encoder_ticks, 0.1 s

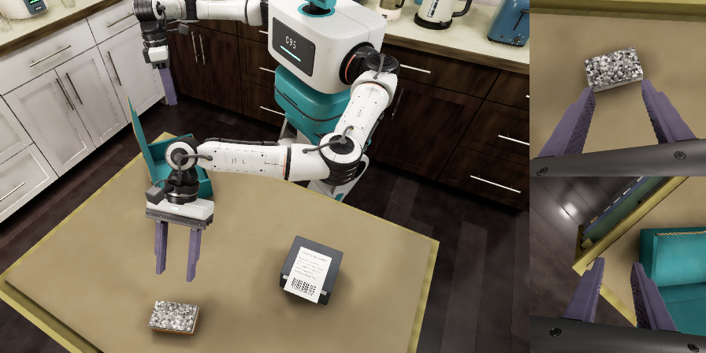R joints 83 46 -64 101 -85 101 -107, 466 -188 1022, 2 20 -98, 31 93 20, 34. L joints 86 35 -84 71 52 -87 80, 673 345 972, 40 40 -82, 69 -72 -1, 59. Torso joints 363. Base. Camera 675 717 1632, -35 -57 -75, -85 52 0
2992,2577,1315,3196,1082,3194,830,34,3031,2445,1091,2859,2637,1059,2959,59,363,0,0,2048

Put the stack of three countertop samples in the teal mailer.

2992,2577,1315,3196,1082,3194,829,34,3025,2388,1089,2693,2606,1098,2944,99,363,0,0,2048
